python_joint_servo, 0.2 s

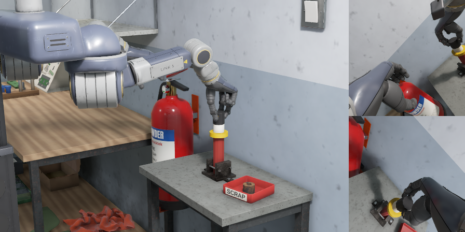R joints -59 79 74 73 -61 -67 -23, 614 15 197, 1 0 -100, 98 18 1, 25, tips 8 25 123, 25 64 125, 7 67 125, -10 41 56, -22 42 51. L joints 71 83 -76 116 57 -59 32, 527 249 282, 34 2 -94, -91 24 -33, 56, tips 15 -11 124, 21 -82 125, 4 -82 125, -12 -83 122, -28 -85 109. Torso joints 560. Base. Camera -450 -1202 620, 57 78 -25, 80 -60 -2
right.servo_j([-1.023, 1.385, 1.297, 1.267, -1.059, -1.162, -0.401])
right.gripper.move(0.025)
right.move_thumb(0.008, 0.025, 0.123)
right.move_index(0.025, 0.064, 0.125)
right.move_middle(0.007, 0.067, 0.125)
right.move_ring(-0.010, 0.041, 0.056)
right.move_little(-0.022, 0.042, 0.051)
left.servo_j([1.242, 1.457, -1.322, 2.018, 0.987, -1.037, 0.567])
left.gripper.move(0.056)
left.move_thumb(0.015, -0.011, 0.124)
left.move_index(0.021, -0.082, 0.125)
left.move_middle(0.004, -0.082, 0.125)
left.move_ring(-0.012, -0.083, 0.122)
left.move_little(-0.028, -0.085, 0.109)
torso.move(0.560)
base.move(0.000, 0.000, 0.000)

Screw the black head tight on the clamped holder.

right.servo_j([-1.022, 1.384, 1.292, 1.263, -1.068, -1.165, -0.398])
right.gripper.move(0.012)
right.move_thumb(0.007, 0.025, 0.123)
right.move_index(0.025, 0.063, 0.125)
right.move_middle(0.007, 0.066, 0.125)
right.move_ring(-0.010, 0.041, 0.057)
right.move_little(-0.022, 0.041, 0.052)
left.move_ring(-0.012, -0.083, 0.121)
left.move_little(-0.027, -0.085, 0.109)
